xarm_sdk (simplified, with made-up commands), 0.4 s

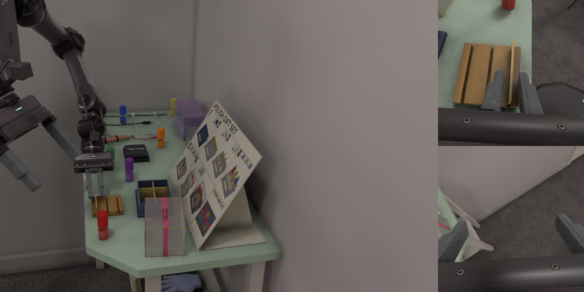R 407 -401 368, 67 -13 -73, -19 -98 0, 110. L 324 54 40, 23 -69 -68, -95 -32 0, 18. Base. Camera 701 -1079 741, -2 91 -42, 100 5 6
right.set_servo_cartesian([407.3, -401.0, 368.1, -179.8, -42.8, -11.0])
right.set_gripper_position(850)
left.set_servo_cartesian([324.0, 54.4, 39.7, 179.8, -47.0, -71.1])
left.set_gripper_position(136)
base.move(0.0, 0.0, 0.0)

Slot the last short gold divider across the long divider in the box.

right.set_servo_cartesian([407.3, -400.7, 368.2, -179.8, -42.9, -11.0])
left.set_servo_cartesian([323.8, 54.2, 40.2, 179.8, -47.0, -71.1])
left.set_gripper_position(0)
